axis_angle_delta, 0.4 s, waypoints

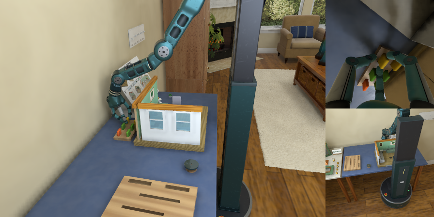R 478 107 35, -31 -1 -95, -95 -2 31, 33, tips 0 -18 152, 24 14 154, -24 14 154. Base. Camera -1 1113 631, 22 -87 -44, -97 -23 -5

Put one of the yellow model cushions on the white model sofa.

position: 0.0 0.0 0.2; rotation: -0.11 0.99 -0.01 0.5; gripper: 1.6; thumb: 0.0 0.0 0.0; index: -0.6 -0.3 -0.1; middle: 0.5 -0.3 -0.1
base: 0.0 0.0 0.0
